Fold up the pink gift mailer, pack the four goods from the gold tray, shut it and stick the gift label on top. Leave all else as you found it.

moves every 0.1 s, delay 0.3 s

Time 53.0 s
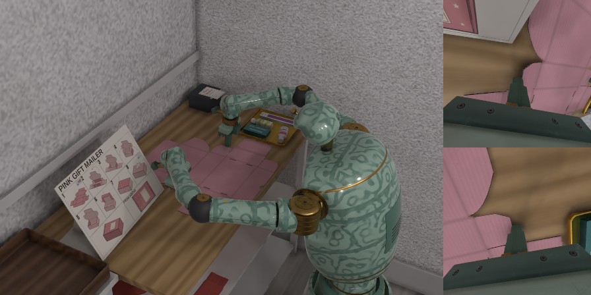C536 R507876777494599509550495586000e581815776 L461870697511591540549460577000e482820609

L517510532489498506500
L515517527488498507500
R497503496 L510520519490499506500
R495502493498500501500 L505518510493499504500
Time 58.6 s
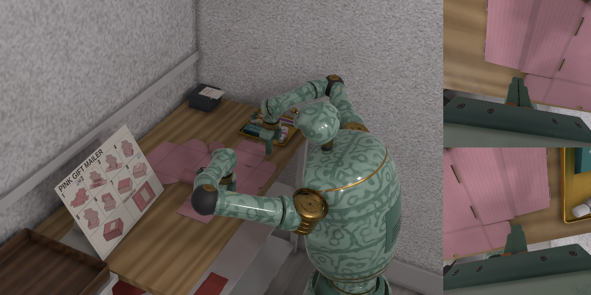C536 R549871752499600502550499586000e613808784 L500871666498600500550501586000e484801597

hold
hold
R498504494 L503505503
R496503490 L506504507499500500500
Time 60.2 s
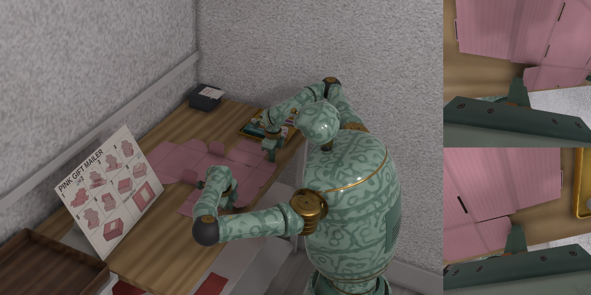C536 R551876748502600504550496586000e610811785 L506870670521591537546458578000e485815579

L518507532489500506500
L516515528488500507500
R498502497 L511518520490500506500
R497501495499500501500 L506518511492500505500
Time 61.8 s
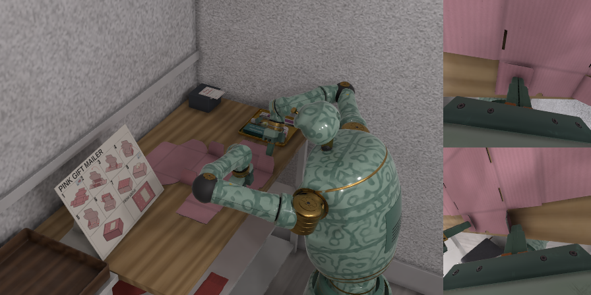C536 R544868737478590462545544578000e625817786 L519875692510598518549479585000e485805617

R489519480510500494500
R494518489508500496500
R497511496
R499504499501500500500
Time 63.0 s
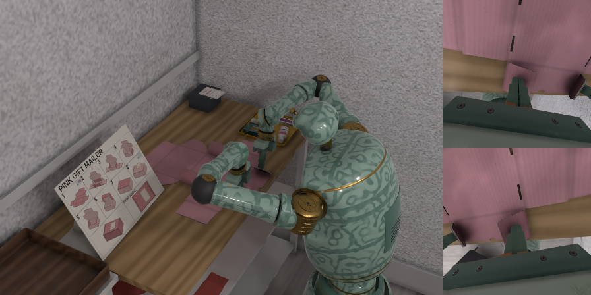C536 R539866728489598483549520585000e600807782 L515868687511598518550479584000e484803612

R500499494519502512500 L479498521495536507500
R495515496514502509500 L493502523496539506510
R492528500507501505500 L501505525497541505500
R492532503503500503500 L504505525498541505509
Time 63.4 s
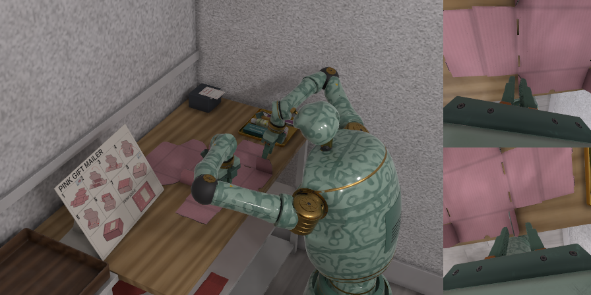C536 R543857732476597508549505587036e606798781 L502863687506599509575489565011e485801610

R495522503 L505507525498541504500
R499508501 L506509525499541504500
R500501500 L509517526500541503500
R500500500499500500482 L511525525500538502500
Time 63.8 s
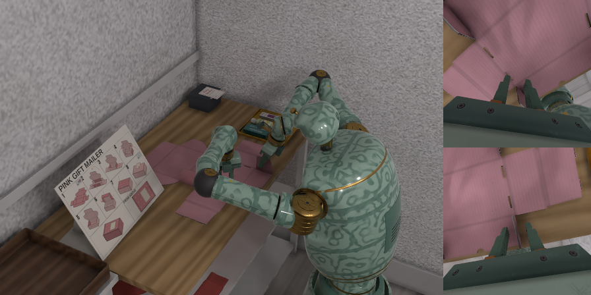C536 R540868732471594518550500586036e598800780 L502865698503600502599497511030e486806624

R500500500 L509527517500526501500
R501499500500500500481 L505524508501513500500
L502514502501505500500
R499499500499499499500
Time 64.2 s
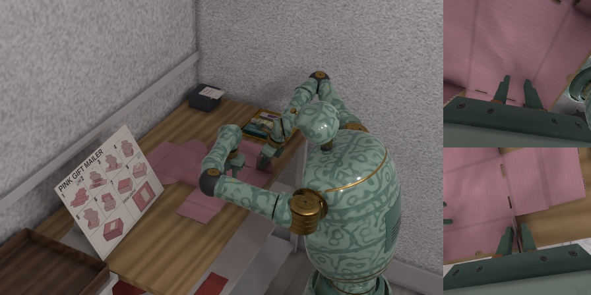C536 R540869732470594517551501586018e597802780 L506873708501600500590499456030e490816637

R496498502495499491500
R494496503491500483500
R492496504488500479500
R491496505487500478500
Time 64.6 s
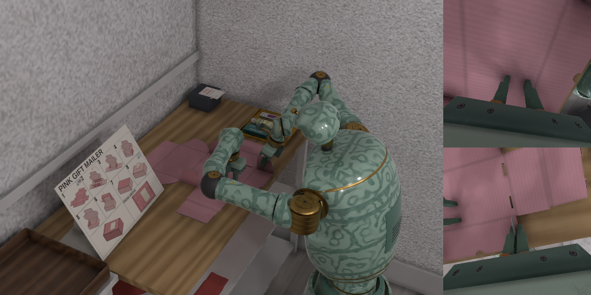C536 R540869732473595515550500586002e598802780 L507876709500600500586500449030e491820639

R491497505487500478500
R491497504488501479500 L501504499
R491498504488501479500 L504488497502500502500
R491499504489500481500 L508469495503500505506
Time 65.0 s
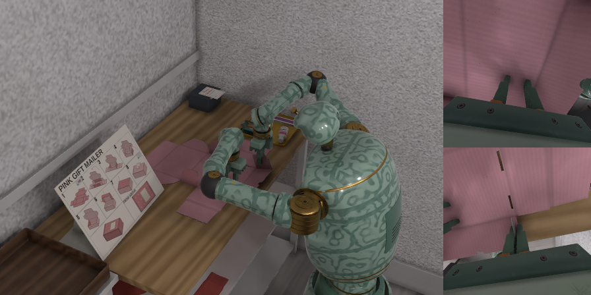C536 R537867734504600498550500587002e593800778 L507876709500600500586500450030e491820639

R495499502493500487500 L514458492505499509500
R499499500497500495500 L521462488506499511507
R501500499 L529471483507500513500
L534479480508500513500
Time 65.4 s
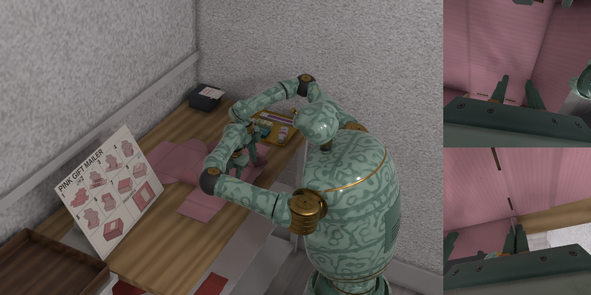C536 R534866736532593481550501587002e583801774 L509868708495600503586506450036e490815638

L535493479508500514500e508476502
L533506481508499515500e512482512
L519517489509499518500
L504522497511500520493
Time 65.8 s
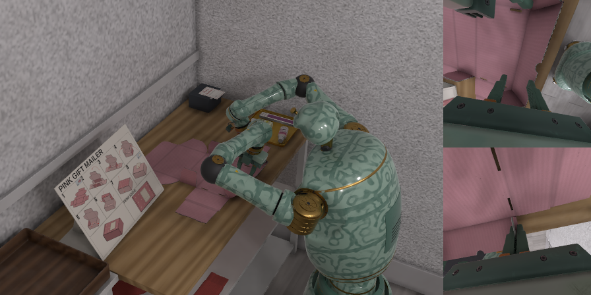C536 R534866736533592480550501587002e581801773 L521857701476596515583529452043e492801635

L490525505512500522500
L483523509512500522475
L488513507508500515500
L496504503503501506482
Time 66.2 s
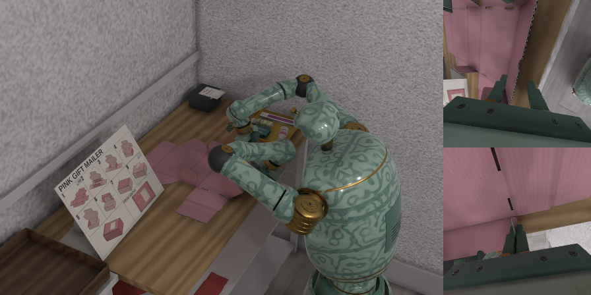C536 R534866736533592480550501587002e581801773 L527864698451582529571557459036e497795642

hold
R499500500499501499533 L501503498499500499500
R500499500
R500499500500500499500
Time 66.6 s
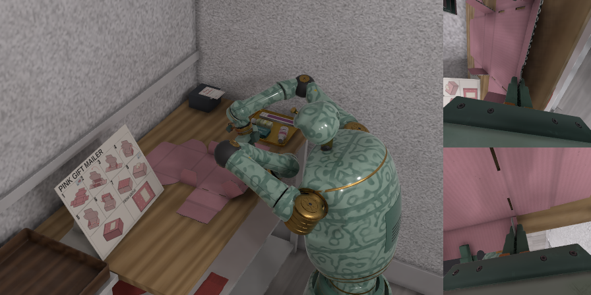C536 R534866736533592480550501587002e581801773 L523869700437568537559573466002e502795649

hold
R497498501 L500502499497500496500
R484490509502500503500 L497500500493500488500e481514481
R468483518504500506504 L495498502488500479500
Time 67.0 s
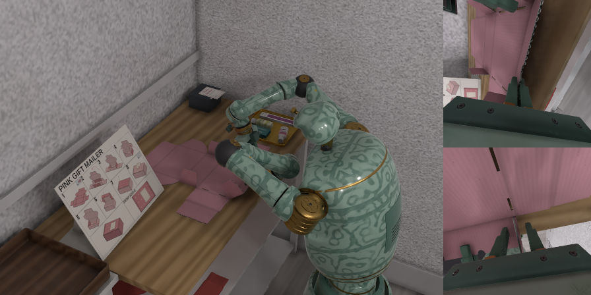C536 R534866736534592480550501587035e581802773 L523869700437568538559574467002e503795650

R459487522504500508500 L492498503485500475500
R458496523504500508505 L492499504485500474500
R459507523505500508500 L491502504485500474500
R459515522505500508495 L491504504486500474500
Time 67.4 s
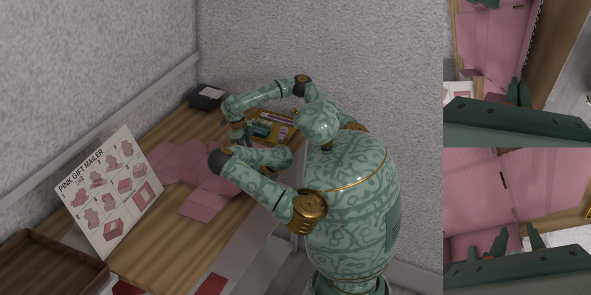C536 R525862741529594483550500586039e578800771 L521867701450582530571558459002e497799643

R462516521504500507500 L492507505486500475500
R464514520503500505495 L492510504487500476500
R465512519502500504500 L496511503492500484500
R467510518502500504500
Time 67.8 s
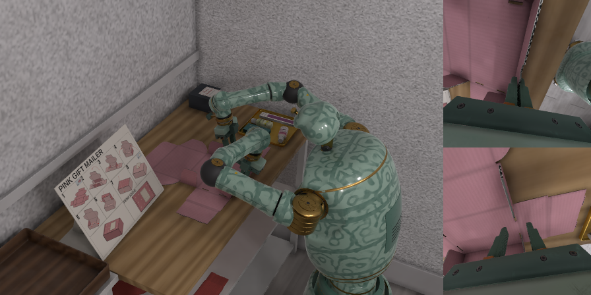C536 R508865751519598489550500586039e570804765 L518865703482598511585521451002e491804636

R479506511
L501512499499501497500
hold
R499501501
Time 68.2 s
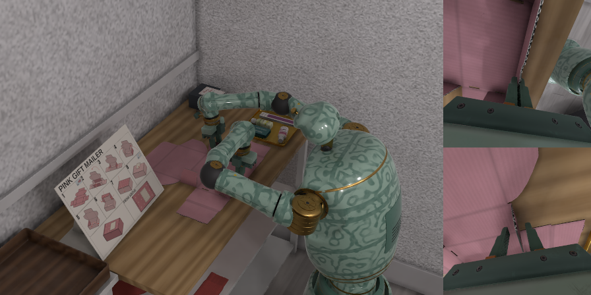C536 R494869759514599491551501586034e559811756 L516865704498600501587503451002e491807636

R499501500500500501483
L501511499
R500500500500499500483 L501510499
L502509499
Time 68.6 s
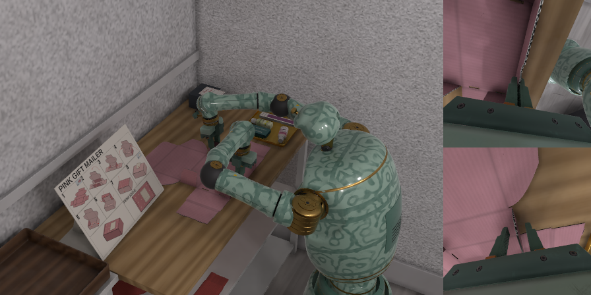C536 R494870759513599492550500586029e558813754 L516865704498600501587502450002e491807636

R500500501501500501500
R502498500505500507500 L502508499
R504497499509500515500
R506496499511500519500
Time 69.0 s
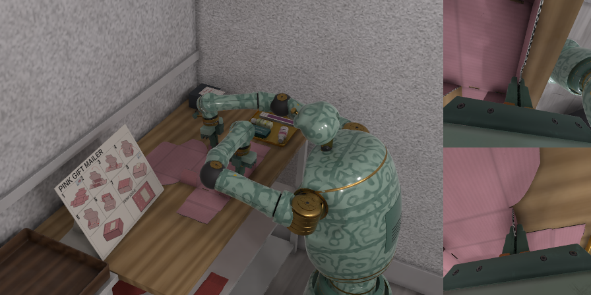C536 R494870759513599492550501587002e558812755 L516865704498600501587502450002e491807636

R508495498512500523500
R509495497514500526500e542495531 L501508499
R511495496515500528500
R511496495515499527500
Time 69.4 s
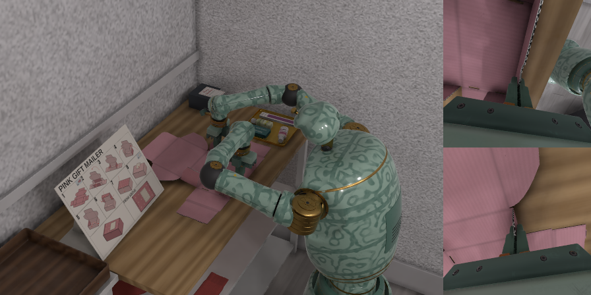C536 R495868758491599506550500587002e569807765 L516865704499600502587502450002e490808636

R508499496509499516500
R503501498502499505500
hold
hold
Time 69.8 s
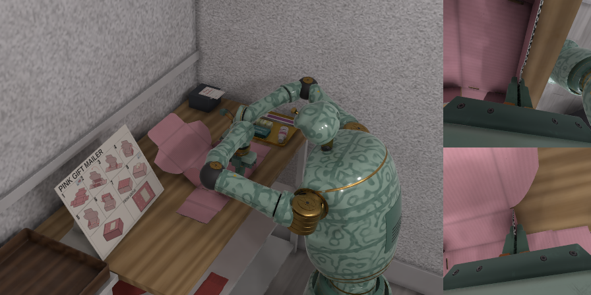C536 R499865756453584527550500586002e585806776 L516865704499600502586502450002e490808636

R509503498496493502506
R518505496493485503500
R523508494494478502500
R522511492497476499506
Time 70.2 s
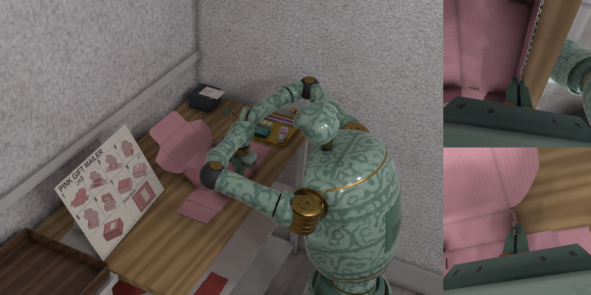C536 R499865756452583526549501587002e587806777 L516865704499600502586501450002e490808636

R521515492503480496500
R520518493508487494500
R515521495508493493506
R511523497
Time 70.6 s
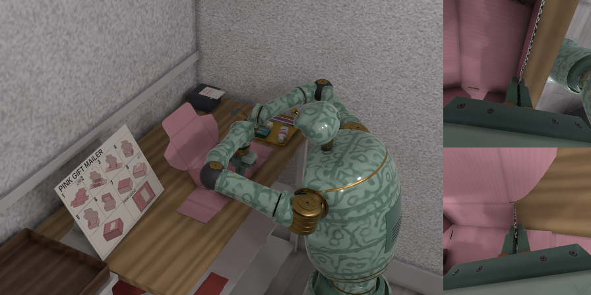C536 R507865754441581506523509597005e602812783 L516865704500600501586500449002e490808636

R507523500
R504522501501499497506
R502516501501499498506
R501514501502499500500
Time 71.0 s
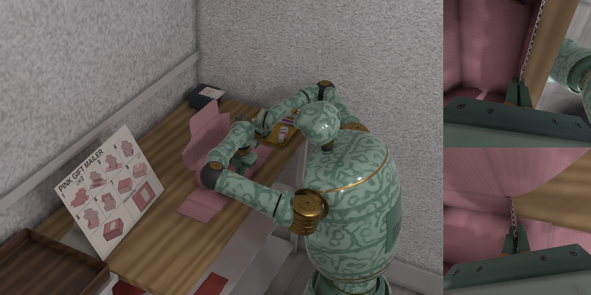C536 R513871752444583508515501599004e605814784 L516865704500600501586501449002e490808636

R500514501502499500506
hold
hold
hold
R500513501503499501490
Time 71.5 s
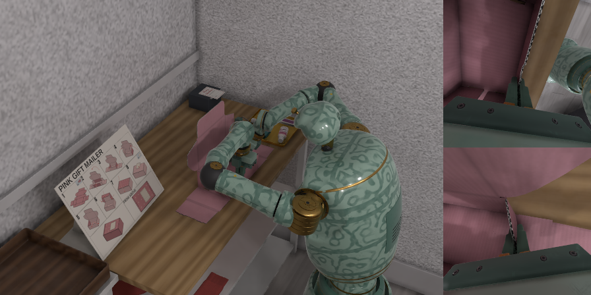C536 R513873752446584506515502599003e604815784 L516865704500600501586501449002e490808636

L500508501499499500522
L501505500499500500500
L503498500499501499500
L502474497
L498459492500497500500
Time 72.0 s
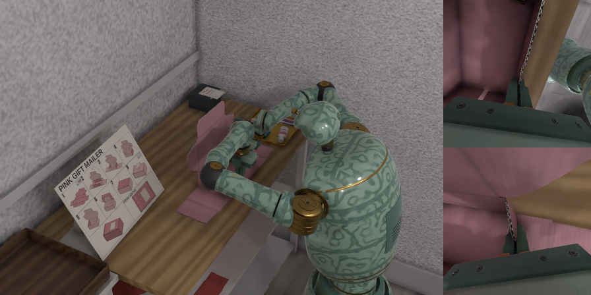C536 R513873752446584506515502599002e605815784 L516865704500600501586501449008e490808636

R500512501 L488464481500486500500
R500511501 L477479470500475500497
R500510501 L469491461500467499500
R500509501 L466497458499463499496
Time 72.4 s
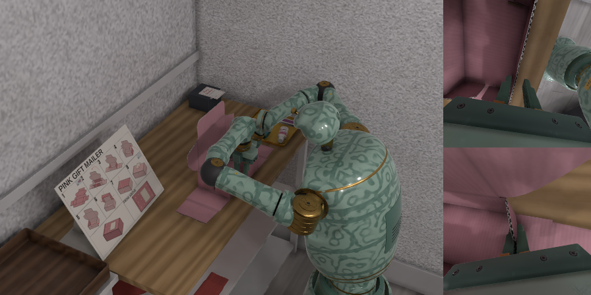C536 R514873752446584506515502599002e605815784 L517857702500600501586500449024e491802635

L464501458499462499500e494495454
Re499501500 L462505460499463500494
L460510463499463500500
L458513466499464500496
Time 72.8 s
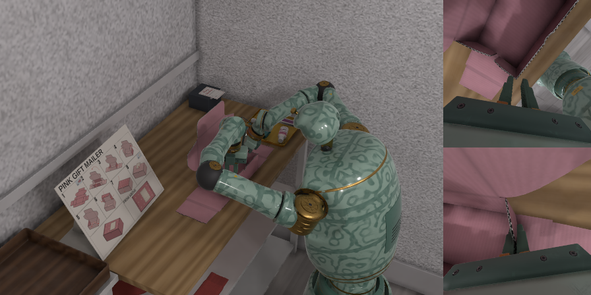C536 R513873752447584506515502599002e605815784 L505851687500600501600500491017e488794617

L457516468498465501500
L457516468498465501495
L458516468499465501500
L460515470499468501500
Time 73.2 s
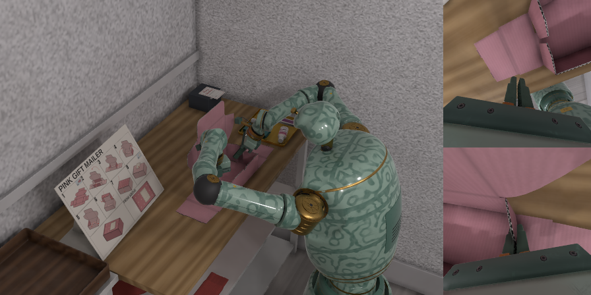C536 R513873752447584506515502599002e604814784 L488855672500600500590500543005e486795600

L475510481499480501500
R500509501 L491504493499492501500
hold
hold
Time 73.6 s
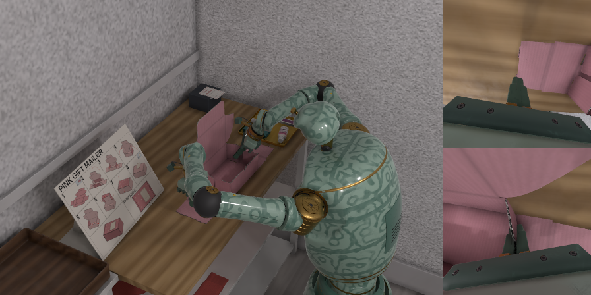C536 R513873752447584506515502599002e605814784 L470861659499600498558502581000e486798590

hold
hold
L500500502
hold
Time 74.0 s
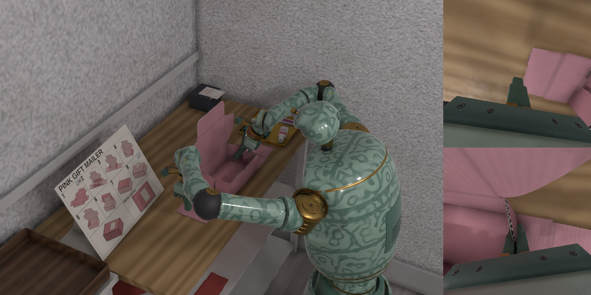C536 R513873752447584506515502599002e604814784 L468862657498600497552503585000e486798589

L499501502
hold
hold
hold
L501520501
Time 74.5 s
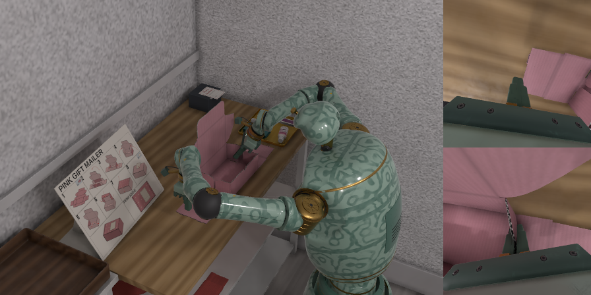C536 R513873752447584506515502599002e604814784 L468862657498600497552503585000e486798590

L502538502
L502539502
L502527503
L504514507
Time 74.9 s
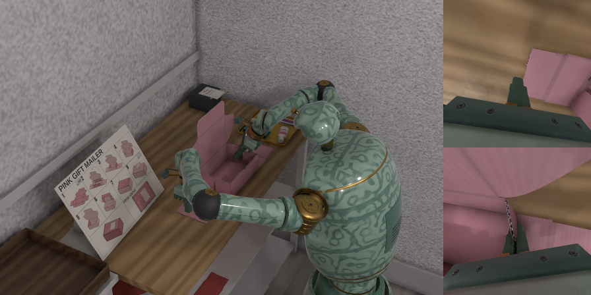C536 R513873752447584506515502599002e604814784 L468868657498600497552503585000e486799590

L505503510502500499500
L505494510509500495500
L504485507517500490500
L505478510522500488500
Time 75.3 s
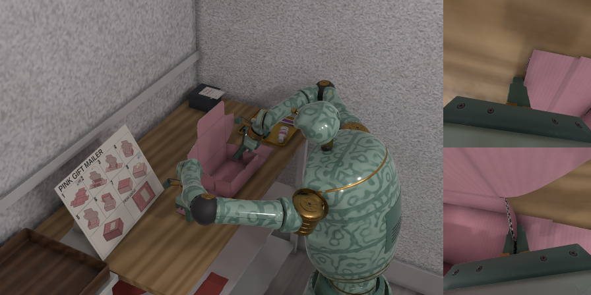C536 R513873752447584506515502599002e604814784 L469877659498600497552503585000e484805592

L508477514522500487500
L512479520520500488500
L515483525518500489510
L518487530515501491507
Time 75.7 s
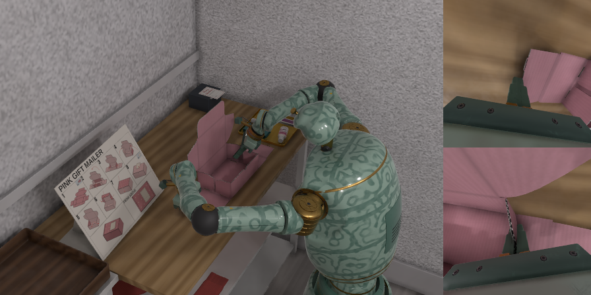C536 R514873752447584506515502599002e605814784 L470871661511597520551477583000e485808584

L516487529512500493526
L516487528512500493500
L517489528514500492538
L515496526514500492500
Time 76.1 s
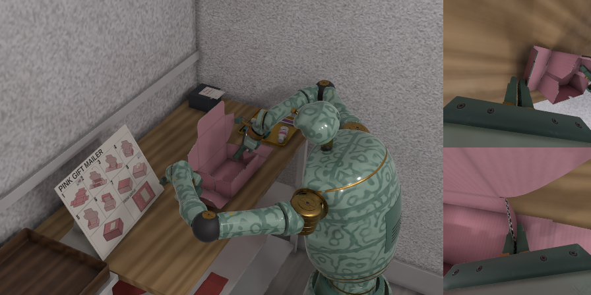C536 R514873752447584506515502599002e605814784 L476864671525588541546452575006e486812580

L514501524512500493508e498512505
L514503524508500495500
L514501524505500497496
L513498523
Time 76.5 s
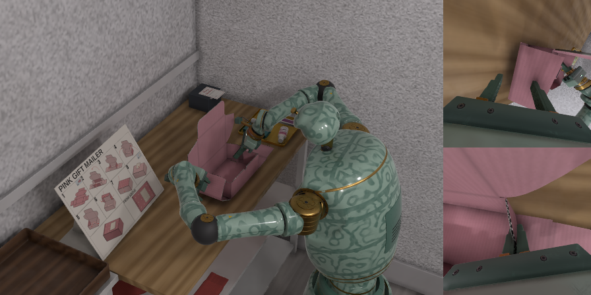C536 R514873752447584506515502599002e605814784 L483860681534576556539435565066e485816581

L512494522
L511491520
L510491518
L510493516498500501500
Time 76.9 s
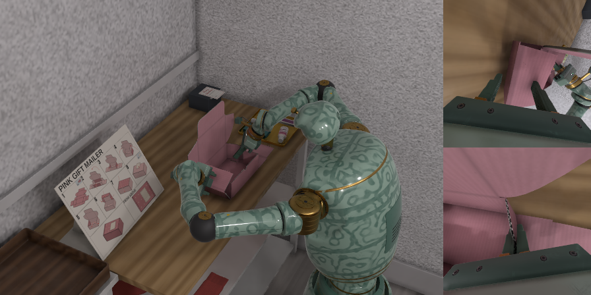C536 R514873752447584506515502599002e605814784 L489860691536571561537429560062e483818586

L509497515494500504500
L507503512485500509500e500472532
L504508507477500514496e504462541
L502511504475499517500e509460546
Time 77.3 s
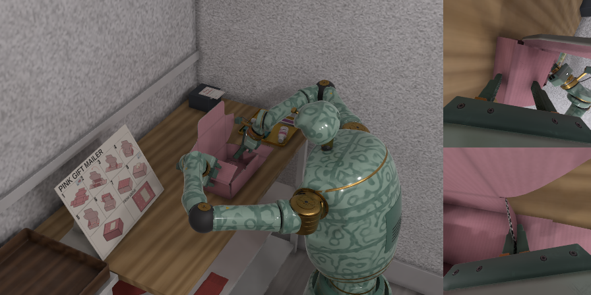C536 R514873752447584506515502599002e605814784 L493856698536572559538431562062e483815593

L500512502476499520500e514461545
L500516501479498522500
L498518501482497523491
L495519500489498522500
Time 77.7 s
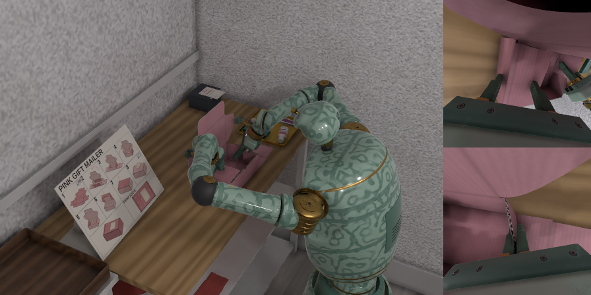C536 R514873752447584506515502599002e604814784 L495860701518592534548462579058e484802609

R499509500502499501500 L493521502497498520490
L488519502504499520500
L486517504508500519483
L487511501507500513500
